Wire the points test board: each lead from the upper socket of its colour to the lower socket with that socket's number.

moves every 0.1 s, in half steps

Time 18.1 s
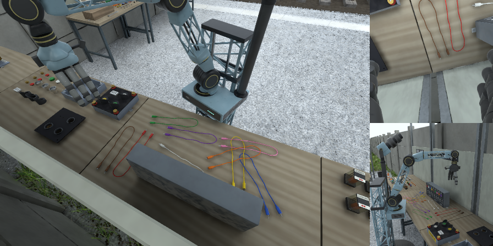C552 R392603381500600501570501429152t500408676i530590678m500590678r470590678e485546449

hold
R500498500
R500492500e500494500
R500486500e500486500
R500480500e500478500
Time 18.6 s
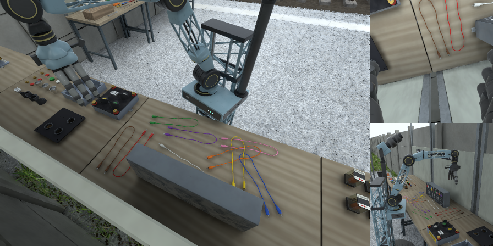C552 R392601381500600501570501429152t500408676i530590678m500590678r470590678e485545449

R502474501e500472500
R500468500e500466500
R500460500e500460500
R500456500e500458500
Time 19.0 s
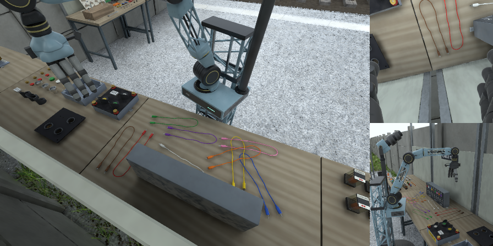C552 R392594381500600501570501429152t500408676i530590678m500590678r470590678e485538449

R500450500e500458500
R500448500e500458500
R500452500e500458500
R500458500e500458500
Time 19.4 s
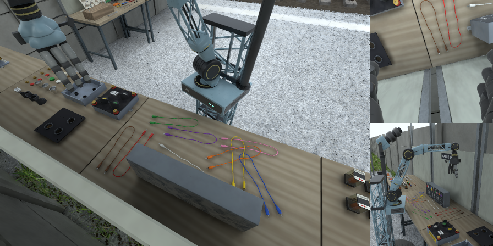C552 R392584381499600501570501429152t500408676i530590678m500590678r470590678e484529449

R500456500e500458500
R500456500e500458500
R500460500e502458501
R499460502e500458500
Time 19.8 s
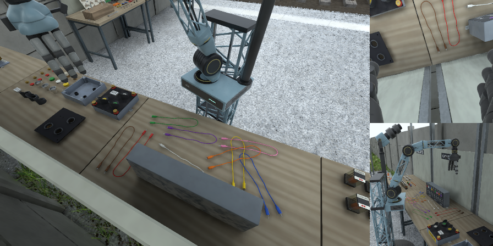C552 R392575381500600501570501429152t500408676i530590678m500590678r470590678e484520449

R499458502e500458500
R502458501e500458500
R501460498e502458501
R500458500e500458500
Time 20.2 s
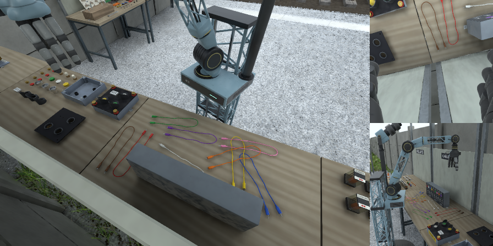C552 R392566381500600501570501429152t500408676i530590678m500590678r470590678e484511449

R500458500e500458500
R500460500e500458500
R500456500e500458500
R500456500e500458500
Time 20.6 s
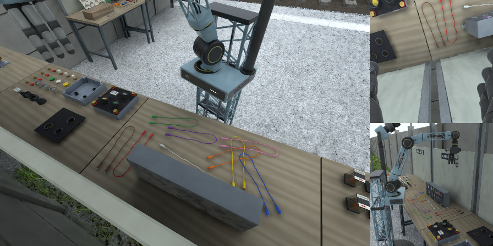C552 R392556381500600501570501429152t500408676i530590678m500590678r470590678e484502449

R500458500e500458500
R500460500e500458500
R500458500e500458500
R502458501e500458500
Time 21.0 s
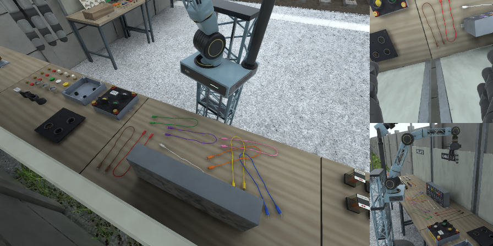C552 R392547381500600501570501429152t500408676i530590678m500590678r470590678e484493449

R502458501e502458501
R499460502e500458500
R499458502e500458500
R500460500e500458500
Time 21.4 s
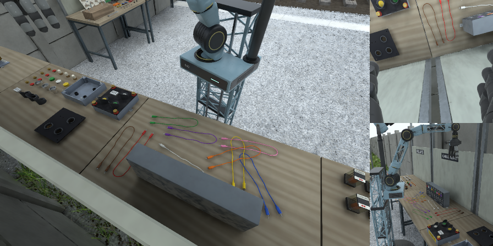C552 R392539381500600501570501429152t500408676i530590678m500590678r470590678e484484449

R501458498e500458500
R500456500e500458500
R500458500e500458500
R500460500e500458500
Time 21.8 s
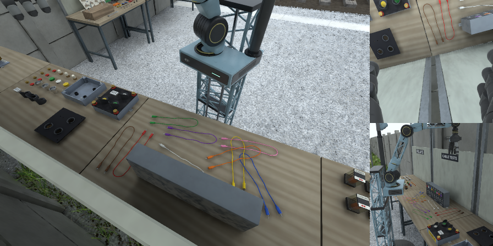C552 R392530381500600501570501429152t500408676i530590678m500590678r470590678e484475449

R500458500e500458500
R500458500e500458500
R500458500e500458500
R500458500e500458500
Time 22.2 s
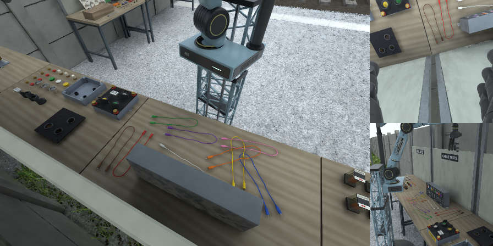C552 R392521381500600501570501429152t500408676i530590678m500590678r470590678e484466449

R502456501e500458500
R502458501e500458500
R500458500e500458500
R500458500e500458500
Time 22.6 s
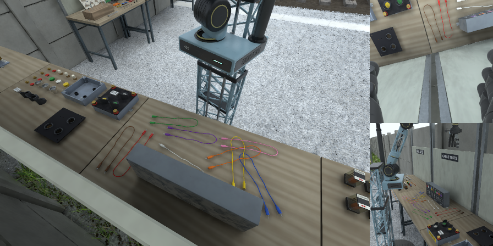C552 R392512381500600501570501429152t500408676i530590678m500590678r470590678e484457449

R500462500e500458500
R500468500e502458501
R499474502e502462501
R499480502e502474501
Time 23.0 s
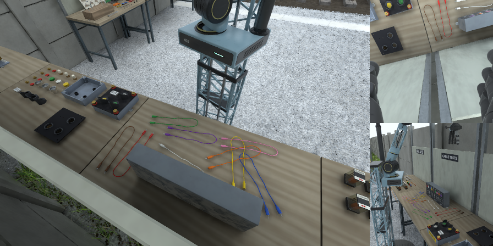C552 R392505381500600501570501429152t500408676i530590678m500590678r470590678e485448449

R500486500e500486500
hold
hold
hold
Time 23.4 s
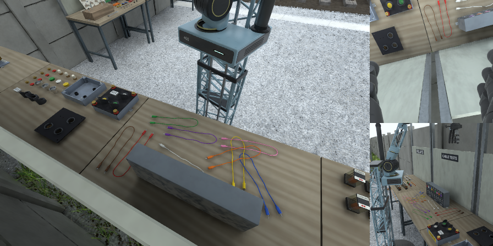C552 R392503381500600501570501429152t500408676i530590678m500590678r470590678e485446449

Ri500502499r500502499
Ri500510495r500510495
Ri500520490r500520490
Ri500523487r500523487
Ri500525484r500525484
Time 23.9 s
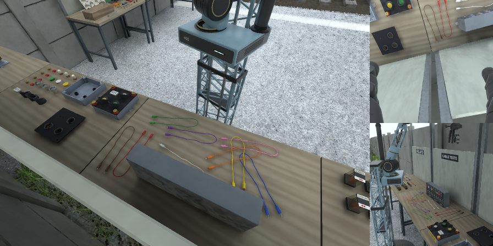C552 R392503381500600501570501429152t500408676i530607670m500590678r470607670e485446449

Ri500516489r500516489
Ri500511491r500511491
hold
hold
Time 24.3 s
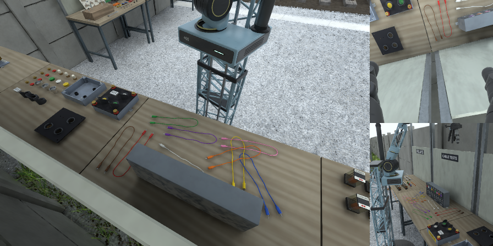C552 R392503381500600501570501429152t500407676i530623658m500590678r470623658e485446449

R525510494t500503500m500497500
R551526486500502500500t500507500m500494500
R572546482497510500500t500510500m500491500
R579562482494520501500t500511500m500490500
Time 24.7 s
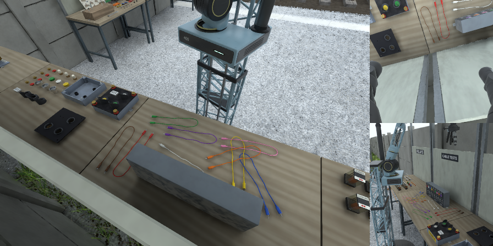C552 R401508379499600500568500426147t500414676i530625657m500584679r470625657e491443451

R578572484492528501500t500510499m500489499
R575576487490532503500t500508499m500489499
R577578488489536501500t500507500m500490500
R577580488487536500500t500506500m500490500
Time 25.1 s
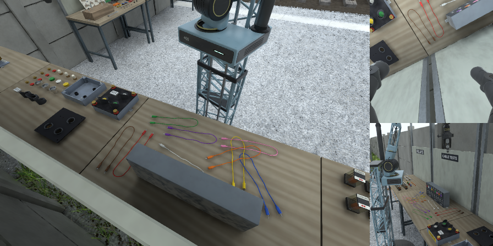C552 R417525376497600494549496413123t500424676i530625657m500571678r470625657e505439456

R574580489487536500500t500506500m500489500
R574580489488536499500t500507500m500488500
R574580489487536497500t500508500m500488500
R574582489487536497500t500508500m500488500
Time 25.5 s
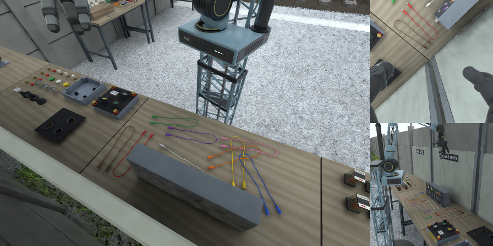C552 R433543373494599486523488403103t500431676i530625657m500558678r470625657e514437460

R573582488487536497500t500509500m500488499
R573584488488534496500t500509500m500488494
R571582486488532496500t500509500m500488489
R572582485486532495500t500509500m500489485
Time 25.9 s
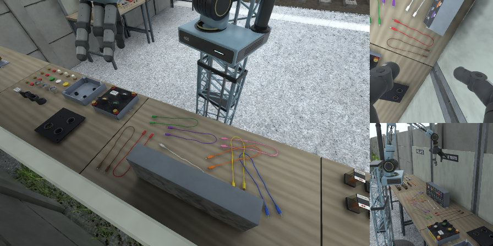C552 R449561370492597479497479402078t500440676i530625657m500542673r470625657e519436461

R572582485486532495500t500509499m500490487
R572584485486532495500t500509498m500490492
R572584482488532493500t500510494m500490497
R571584484488530493500t500511489m500494499
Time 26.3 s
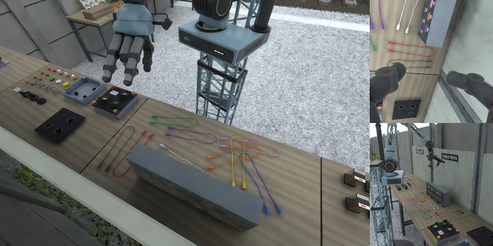C552 R464579366490595472473470409055t500451674i530625657m500530660r470625657e518436458

R568580484488528493500t500511485m500495500
R566576483488526493500t500511487m500495500
R553562483491522496500t500510491
R540546488494516495500t500508496
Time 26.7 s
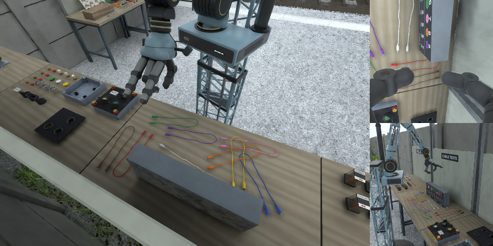C552 R478595362488593466454465419035t500465659i530625657m500523660r470625657e514438450

R532536492495512496500t500507499
R528532493494510498500t500506501
R530534490494510498500t500507501
R531536489495512496500t500504499i500498502m500494498r500498502
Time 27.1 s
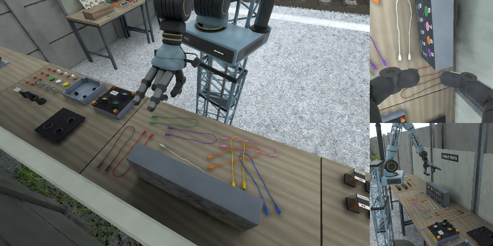C552 R484602360487592464446462424026t500472658i530625657m500522660r470625657e515440442

R531538489495512496500t500501500i500500501m500499500r500500501
R532538492494512495500t500502500m500501500
R533538490494512495500m500503501
R541548486494514495500
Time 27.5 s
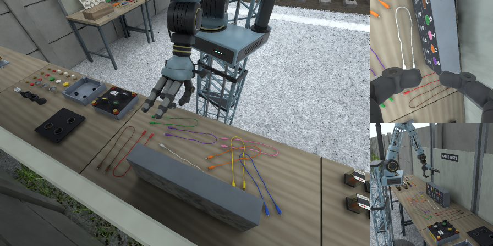C552 R491611358486591461438462431023t500475658i530624658m500521660r470624658e516443432

R559568479490520493500t500501500i500501499r500501499
R569582475489524491500
R571584474488524493500
R571582474486524492500
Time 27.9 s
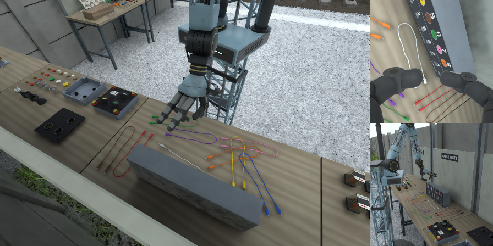C552 R505627353485589457426461445023t500476658i530623658m500522660r470623658e519453410

R572582475487524490500i500502498r500502498
R572582472489522489500
R573582470487522490500
R572582472487522490500
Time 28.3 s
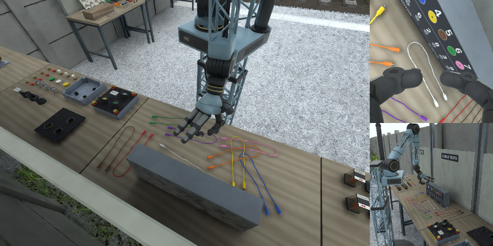C552 R520644347483586452415462463023t500476658i530623659m500522660r470623659e522470387

R570582471487520490500
R570582471489520489500
R570582471489520489500
R569580470487520487500
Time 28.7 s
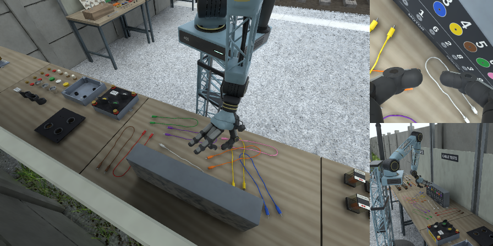C552 R535662340481583448408467480023t500476658i530623659m500522660r470623659e528490369

R569580470487520487500
R570582468487518487500
R568582467489518489500
R566580467487520487500
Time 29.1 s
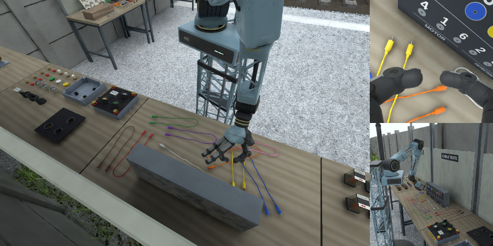C552 R550679333480580444404474497023t500476658i530623659m500522660r470623659e534513357

R566580467485520486500
R560578471487520487500
R556572473487518487500
R543560477487516487500
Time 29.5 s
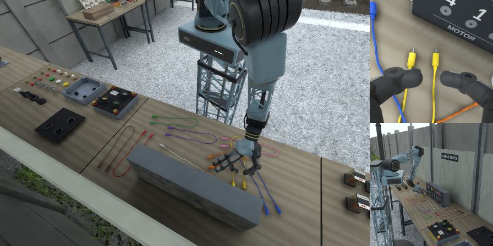C552 R563696326478576439402483514023t500476658i530623659m500522660r470623659e540535351

R528546486489514489500
R513528493492510491500
hold
hold
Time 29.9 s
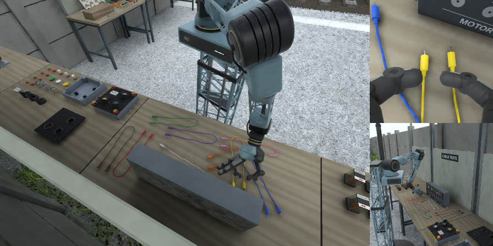C552 R567703323478574437403490523023t500476658i530623659m500522660r470623659e541545349

hold
hold
R499496502500510500500t500498500m500502500
R496492502500522500500t500495500m500505500
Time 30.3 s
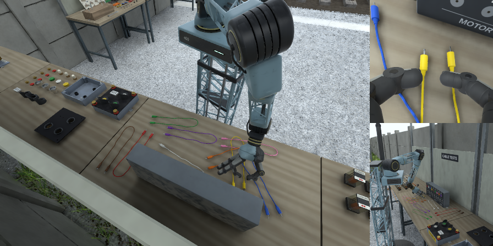C552 R567702323476574437404490525023t500476658i530623659m500522660r470623659e541545349

R494494501500532500500
R491498498500536500500
R491498498500538500500
R490494497500540500500
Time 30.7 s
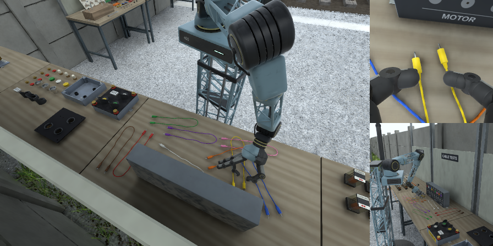C552 R565702324462574445413491548032t500471658i530623659m500527660r470623659e542546349

R491488496500540500500
R489486494502538501500
R489490494502536501500
R491496496500532500500
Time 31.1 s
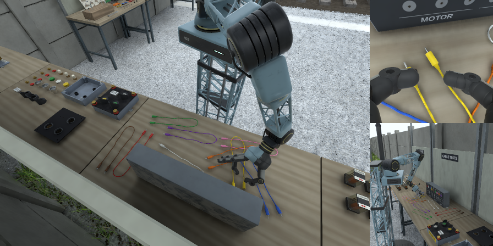C552 R562699323447574458430490571032t500471658i530623659m500527660r470623659e541547349

R494506498500526500500
R494516498500520500500
R497514500500512500500
hold
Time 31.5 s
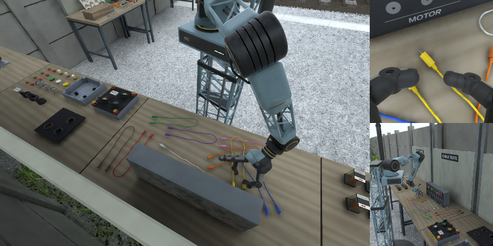C552 R561702322442574467442490581032t500471658i530623659m500527660r470623659e541551348

R500498500
hold
hold
hold
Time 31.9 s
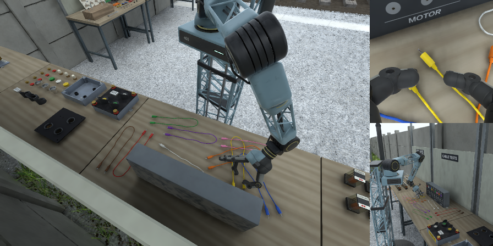C552 R561701322442574467442490581032t500471658i530623659m500527660r470623659e541551348

R490506493
R481512485
R475516481
R476516482
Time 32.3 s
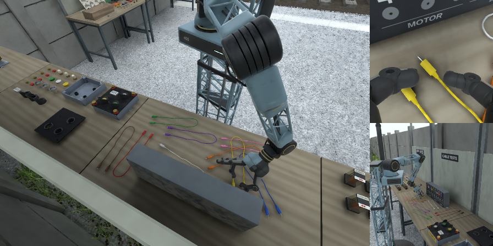C552 R557704319442574467442490581032t500471658i530623659m500527660r470623659e539553348

R486510489
hold
hold
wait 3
R497504500
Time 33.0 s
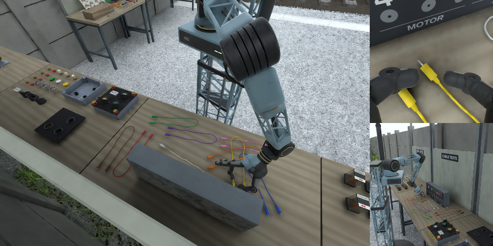C552 R556705318442574467442490581032t500471658i530623659m500527660r470623659e538554348

R494508498
R495508496
R498508499
R500508500
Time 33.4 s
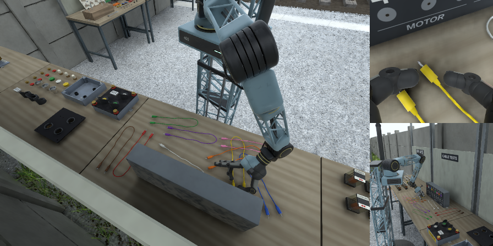C552 R555707318442574467442490581032t500471658i530623659m500527660r470623659e538555348

R500508500
R500506500
R499506502
R499506502
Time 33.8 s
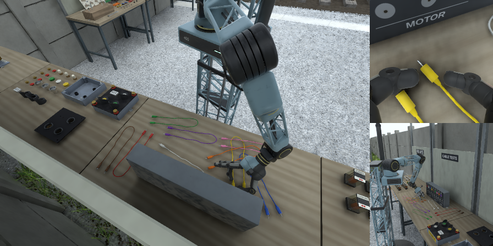C552 R555708318442574467442490581032t500471658i530623659m500527660r470623659e538557348

R500506500
R502506501
R502506501
R500506500r500503497
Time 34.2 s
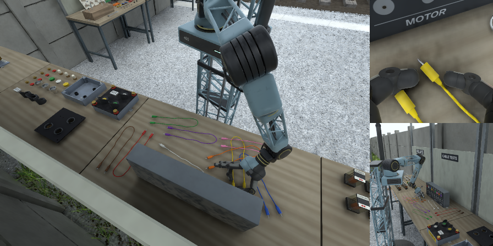C552 R555710318442574467442490581032t500471658i530623659m500527660r470623659e538558348

R500508500
R500498500r500504496
R499496502r500503497
Rr500504496
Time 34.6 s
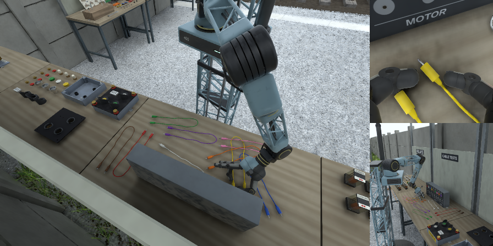C552 R555710318442574467442490581033t500471658i530623659m500527660r470624658e538558348

Rr500503497
Rr500502498
hold
R500500500t500502500i500502498m500498500r500501499
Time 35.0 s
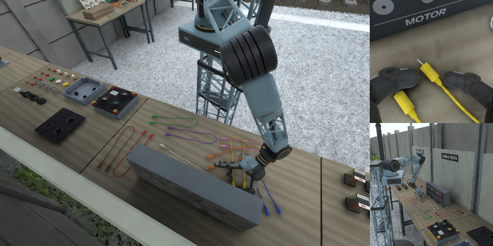C552 R555710318442574467442490581033t500471658i530623659m500527660r470623658e538558348

R500504500t500505500m500495500
R500506500499500502500
Rt500504500m500495500
Rt500503500m500495500
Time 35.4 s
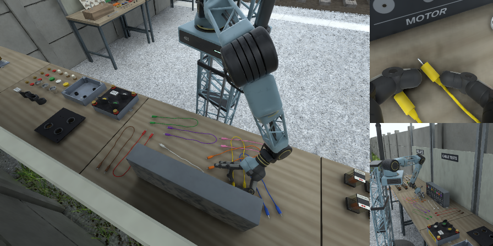C552 R555710318441574467442490581023t500475658i530622660m500522660r470624658e539559348

Rt500503500m500495500
Rt500503500m500495500
Rt500504500m500495500
Rt500504500m500501500
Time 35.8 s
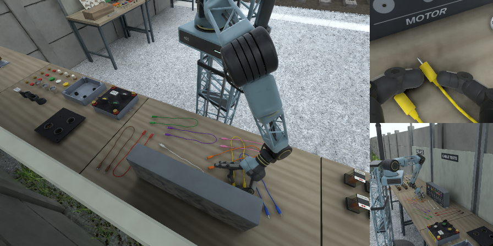C552 R555710318441574467442490581016t500478658i530622660m500517660r470624658e539559348

Rt500502498i500502498m500495497
Rt500502498i500501499m500494497r500499501
Ri500499500r500498502
Rm500496499r500497502
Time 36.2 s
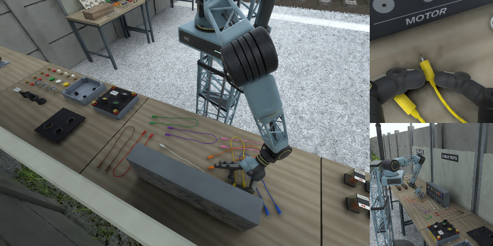C552 R555710318441574467442489581010t500480657i530619662m500514658r470624658e539559348

Rt500502500i500500499m500496499r500497503
R500500500t500503499i500502498m500495498r500496503
R502492501t500504499i500503498m500494498r500493505
R502482501t500505499m500493498r500494505
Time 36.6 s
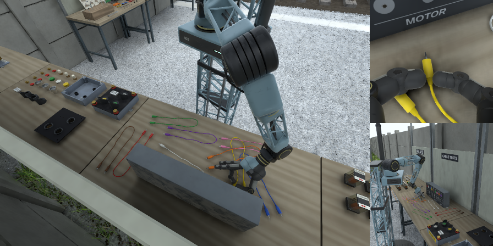C552 R556709318441574467442490581007t500481657i530615665m500512658r470619661e539558348

R505472504t500505498i500503498m500493497r500492506
R508466506t500506498m500492497r500494504
R510458507t500507497i500499501m500491495r500493505
R510456507i500496503m500490495r500492505
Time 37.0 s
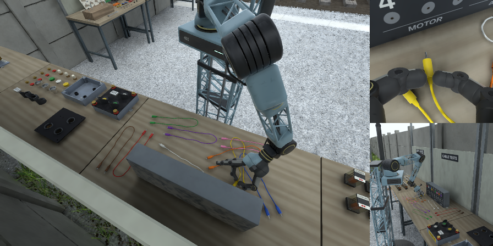C552 R557701319441574466442491581007t500482658i530617663m500512660r470612667e538552348

R505472504t500508496i500494504m500489494r500492505
Ri500493505m500488494r500492505
R500500500r500492505
Rt500507497i500499500r500492504
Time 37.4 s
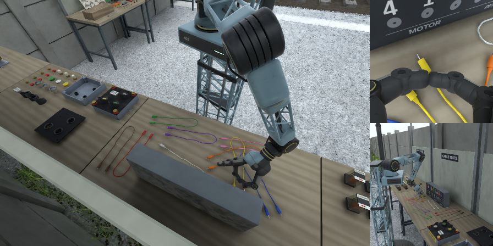C552 R558699319441574467442490581000t500486656i530607671m500505656r470602673e538549349

Rt500507498m500491496r500493504
Rt500499503i500519485m500502504r500524484
Rt500498502i500523482m500509503
R505500504t500494501i500520485m500512502
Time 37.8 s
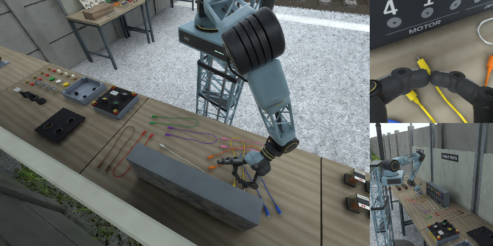C552 R558699319441574467442490581001t500485658i530619662m500509659r470620661e538549349

R510498507t500492500i500511491m500513501
R511498509t500491500i500504496m500511501
R510498507i500501499
R510500507i500501499
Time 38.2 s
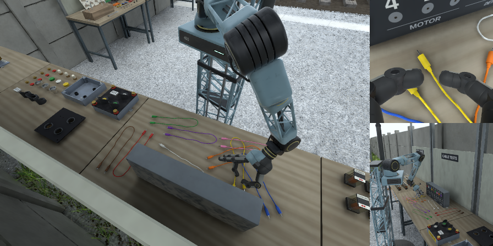C552 R560699321441574466442490581021t500477658i530623659m500521660r470624657e540549349

R508500506i500503497
R504500505i500503497
hold
hold
R500498500
